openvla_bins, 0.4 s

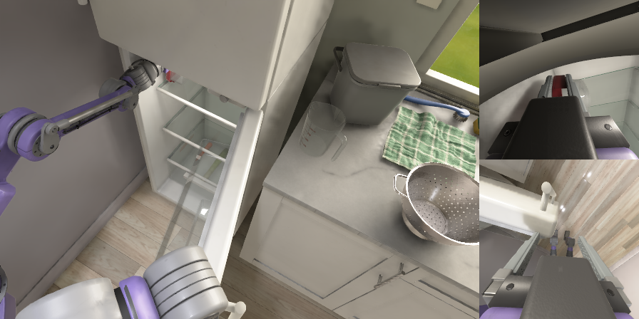R -82 271 509, -11 57 81, 1 82 -58, 80. L -226 -426 1156, 46 -67 58, 84 54 -4, 26. Camera 1685, 11 -57 -81

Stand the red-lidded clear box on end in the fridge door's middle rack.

128 128 128 128 128 128 255 117 156 105 123 137 121 72
